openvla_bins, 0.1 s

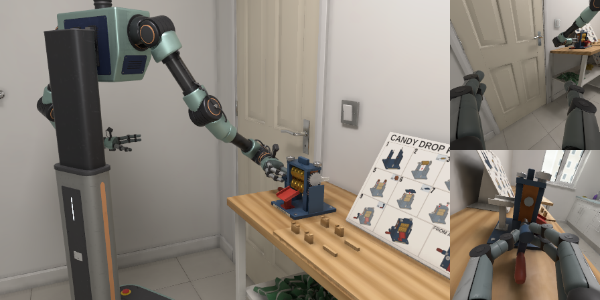R 215 96 1364, 32 34 -89, -92 -13 -38, 12, tips 0 -15 144, 12 14 145, -12 14 145. L -460 -32 1933, 99 2 -10, -10 42 -90, 126, tips 0 75 145, 12 -74 147, -12 -74 147. Base. Camera 1339, -2 -97 -23

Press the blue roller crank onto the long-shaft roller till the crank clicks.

129 128 127 128 128 128 0 128 128 128 128 128 128 128 128 128 128 128 128 128 128 128 255 128 128 128 128 128 128 128 128 128 128 128 128
